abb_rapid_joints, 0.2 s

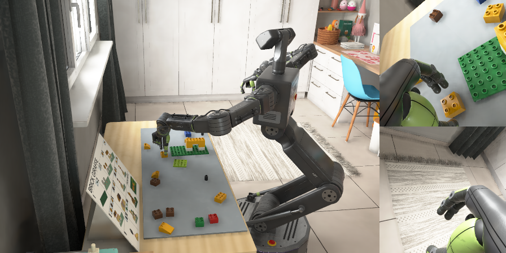R joints 52 119 -78 114 88 -27 17, 300 -556 90, 0 2 -100, 97 -24 0, 50, tips 15 14 124, 24 79 125, 6 79 126, -10 40 66, -21 39 60. L joints 81 73 -95 91 113 -48 -45, 478 360 46, -1 1 -100, -63 77 1, 49, tips 14 -14 124, 24 -79 125, 6 -79 125, -10 -40 66, -21 -39 59. Torso joints 305. Base. Camera -280 1856 911, 35 -84 -40, -92 -39 1
T_ROB_R: MoveAbsJ [51.9,118.9,-77.7,113.8,88.2,-27.0,16.9], vmax, fine, tool0;
T_ROB_R: g_MoveTo 49.6;
T_ROB_R: Set_thumb [15.2,14.4,123.9];
T_ROB_R: Set_index [23.7,78.7,125.3];
T_ROB_R: Set_middle [6.1,79.3,125.6];
T_ROB_R: Set_ring [-9.9,40.4,65.9];
T_ROB_R: Set_little [-20.9,39.0,59.7];
T_ROB_L: MoveAbsJ [81.3,73.4,-94.9,90.8,113.2,-48.2,-45.3], vmax, fine, tool0;
T_ROB_L: g_MoveTo 49.4;
T_ROB_L: Set_thumb [14.4,-14.4,124.1];
T_ROB_L: Set_index [23.6,-79.1,125.4];
T_ROB_L: Set_middle [6.5,-78.6,124.8];
T_ROB_L: Set_ring [-9.8,-40.3,66.0];
T_ROB_L: Set_little [-21.4,-39.1,59.3];
Set_torso [305.3];
Set_base [0.0,0.0,0.0];

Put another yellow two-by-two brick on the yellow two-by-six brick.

T_ROB_R: g_MoveTo 49.2;
T_ROB_R: Set_thumb [15.4,14.5,123.9];
T_ROB_R: Set_index [23.6,78.9,125.3];
T_ROB_R: Set_ring [-10.0,40.5,66.1];
T_ROB_R: Set_little [-20.6,39.0,59.7];
T_ROB_L: MoveAbsJ [79.6,72.6,-95.0,90.0,113.4,-46.6,-46.3], vmax, fine, tool0;
T_ROB_L: g_MoveTo 47.6;
T_ROB_L: Set_thumb [14.9,-17.5,124.1];
T_ROB_L: Set_index [23.7,-76.1,125.4];
T_ROB_L: Set_middle [6.4,-76.2,124.8];
T_ROB_L: Set_ring [-9.9,-40.2,65.5];
T_ROB_L: Set_little [-21.0,-39.1,58.9];
Set_base [0.0,-0.1,0.0];
